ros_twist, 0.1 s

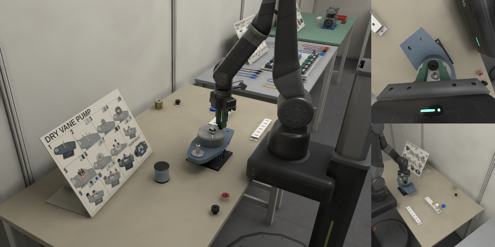R 327 10 151, 0 0 -100, -87 49 0, 26. Base. Camera -133 1116 799, 43 -76 -48, -87 -50 1

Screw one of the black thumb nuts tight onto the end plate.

twist: {linear: {x: -0.001, y: 0.000, z: 0.000}, angular: {x: 0.01, y: -0.08, z: -1.88}}
gripper: {position: 0.037}
cmd_vel: {linear: {x: 0.000, y: 0.000}, angular: {z: 0.00}}
